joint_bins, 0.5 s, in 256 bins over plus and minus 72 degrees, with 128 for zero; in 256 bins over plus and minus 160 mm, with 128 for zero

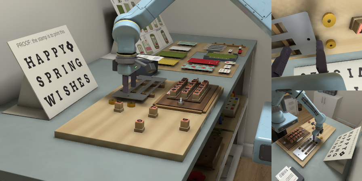R joints 8 46 27 94 -41 55 16, 606 90 887, 0 -1 -100, 0 100 -1, 58. Torso joints 507. Camera 135 1246 1287, 34 -89 -31, -93 -36 2

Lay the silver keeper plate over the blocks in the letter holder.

128 130 128 129 129 125 129 206 128
